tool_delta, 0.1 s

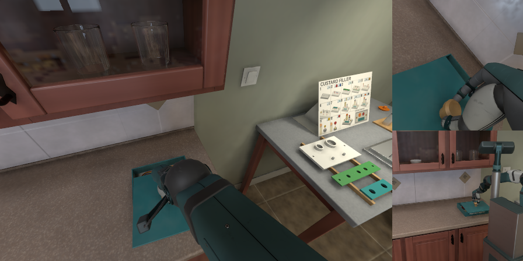R -86 435 219, 0 100 0, -54 0 84, 15, tips 15 27 125, 16 68 125, 7 45 63. Base. Head 62 41. Camera 1438, 0 66 75, 100 0 0

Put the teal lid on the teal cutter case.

R501500499500500500486t502516495i501484495m500500500 B525500495
